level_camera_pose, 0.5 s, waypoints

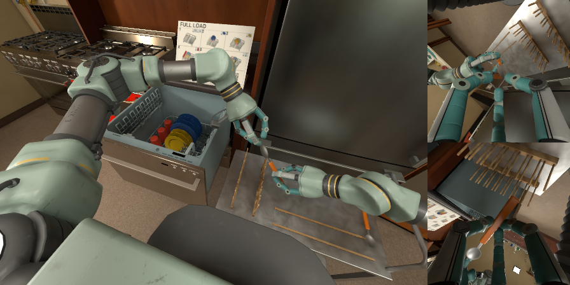R 217 492 285, -57 62 54, -63 8 -77, 10, tips 0 -19 147, 7 6 145, -10 6 144. L 136 370 349, 53 77 -37, -63 64 44, 26, tips 0 21 147, 18 -10 147, -18 -10 147. Base. Head 20 48. Camera 920, 0 74 67, 100 0 0
R554623321443562554437508423010t500500500i500500500m500500500 L534593337553577463437564544026t500500500i500500500m500500500 B500500500 E500500

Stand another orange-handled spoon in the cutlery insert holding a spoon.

R554623321439557554439509422000t500514493i499490497m499493499 L539599334552577463438563546026i500500499 B500500501
